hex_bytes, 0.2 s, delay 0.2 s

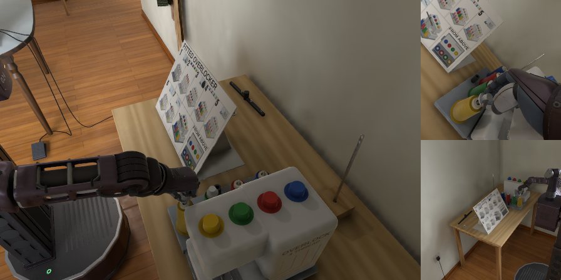R -78 590 397, 2 100 2, 82 -3 57, 10, tips 13 27 104, 19 49 105, 6 50 105, -9 36 47, -18 35 43. Base. Camera 769, -2 72 70, 100 2 0

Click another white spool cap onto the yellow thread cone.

8087FC8477DF74D7FAFFF80081A8008007F38008007F3800800800800800800800800800800
